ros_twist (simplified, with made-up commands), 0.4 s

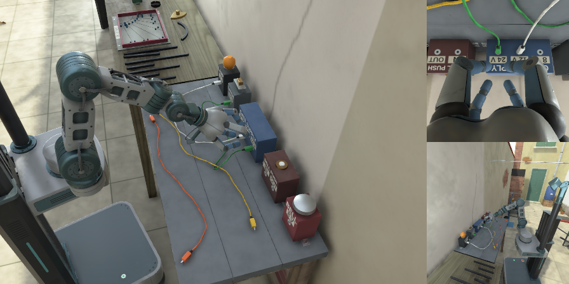R 576 -265 128, 74 -21 -64, 62 56 54, 44, tips 0 -31 157, 31 0 157, 0 32 157, -32 0 158. Camera 48 -985 990, 36 60 -71, 86 -52 0

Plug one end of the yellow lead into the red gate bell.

twist: {linear: {x: -0.011, y: -0.023, z: 0.001}, angular: {x: 0.00, y: 0.00, z: -0.02}}
gripper: {position: 0.039}
thumb: {thumb_x: 0.000, thumb_y: 0.005, thumb_z: -0.003}
index: {index_x: -0.008, index_y: 0.000, index_z: -0.003}
middle: {middle_x: 0.000, middle_y: -0.010, middle_z: -0.002}
ring: {ring_x: 0.014, ring_y: 0.000, ring_z: -0.005}
